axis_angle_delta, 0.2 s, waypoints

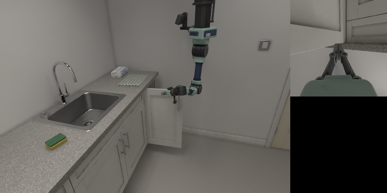R 99 343 863, 91 15 -39, -16 99 0, 0. Base. Camera -1025 1179 1531, 78 -45 -44, -53 -85 -7

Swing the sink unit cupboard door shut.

position: 0.3 -0.6 -5.4; rotation: 0.11 -0.40 -0.91 3.8
